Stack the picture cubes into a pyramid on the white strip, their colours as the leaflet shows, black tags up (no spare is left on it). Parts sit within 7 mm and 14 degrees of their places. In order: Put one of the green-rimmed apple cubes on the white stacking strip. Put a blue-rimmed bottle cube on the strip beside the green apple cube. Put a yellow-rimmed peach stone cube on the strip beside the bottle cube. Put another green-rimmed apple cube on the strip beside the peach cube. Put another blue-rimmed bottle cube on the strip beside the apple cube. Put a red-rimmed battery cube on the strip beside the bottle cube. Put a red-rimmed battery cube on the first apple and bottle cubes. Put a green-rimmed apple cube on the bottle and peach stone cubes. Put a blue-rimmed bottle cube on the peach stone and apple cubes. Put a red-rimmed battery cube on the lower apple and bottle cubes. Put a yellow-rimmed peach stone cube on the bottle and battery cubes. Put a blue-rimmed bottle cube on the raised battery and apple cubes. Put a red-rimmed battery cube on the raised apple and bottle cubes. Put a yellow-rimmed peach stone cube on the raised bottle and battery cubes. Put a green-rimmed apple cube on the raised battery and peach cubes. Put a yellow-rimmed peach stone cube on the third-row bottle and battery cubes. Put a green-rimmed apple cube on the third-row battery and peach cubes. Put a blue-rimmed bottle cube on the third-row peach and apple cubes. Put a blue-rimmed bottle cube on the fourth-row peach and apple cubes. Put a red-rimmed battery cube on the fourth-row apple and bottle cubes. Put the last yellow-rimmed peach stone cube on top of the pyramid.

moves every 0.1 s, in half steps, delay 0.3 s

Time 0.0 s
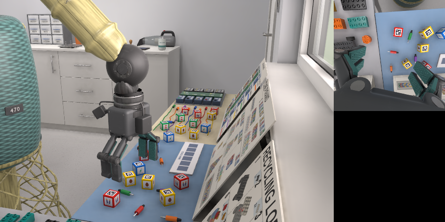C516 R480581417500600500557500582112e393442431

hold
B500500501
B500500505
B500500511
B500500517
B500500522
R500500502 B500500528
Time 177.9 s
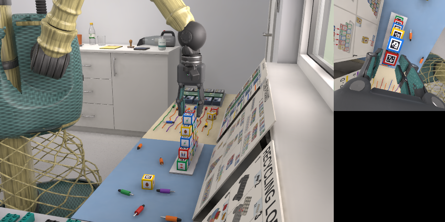C516 R520573503499600500403500525044e448429547

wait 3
R500498502
hold
R500498502
hold
hold
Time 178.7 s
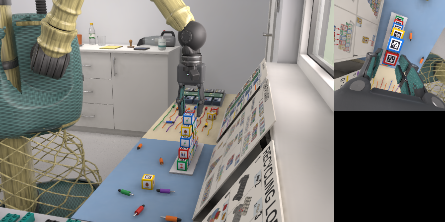C516 R520573503500600500403500525044e448429547

R500482502
R498462500
R491438493e465480513
R484428479e457478515
R473450460500498500500e475486514
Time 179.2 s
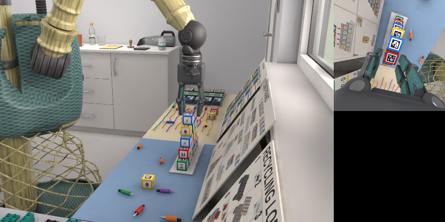C516 R520570503500600500403500525044e445427548

R464488442e503498512
R457522429500496500500e526510506
R450542421500496500500e531518484
R446550418500496500500e517518451
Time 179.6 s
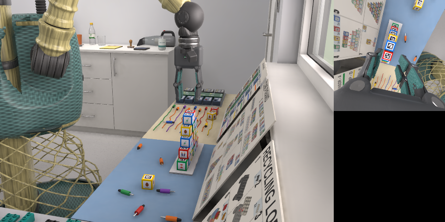C516 R516559498500600500403500525044e439424550

R446552416e516520443
R446554418498496500500e522524446
R450554421498496502500e516526439
R448558423498496502500e505528425
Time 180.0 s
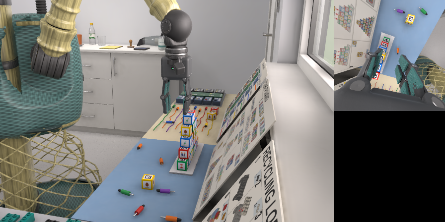C516 R506566482500600501402500522044e443427545

R451564425e502532420
R462574441498498500500e509536423
R473578458e515540433
R484562477498498500500e517532455
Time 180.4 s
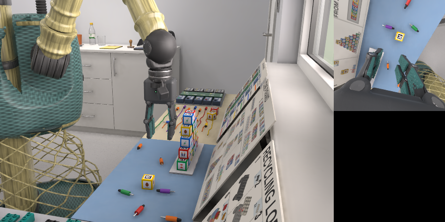C516 R495579464500600501402500519044e446433530

R493540492
R498518500
hold
hold
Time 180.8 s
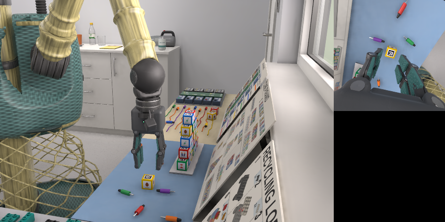C516 R488596453500600501401500517044e449442514

hold
R502516502
R502532506
R500534506
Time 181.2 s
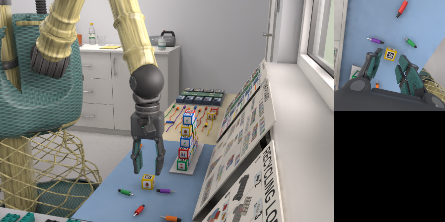C516 R488597453500600500401500517044e449442513

R500526504
R498514502
hold
hold
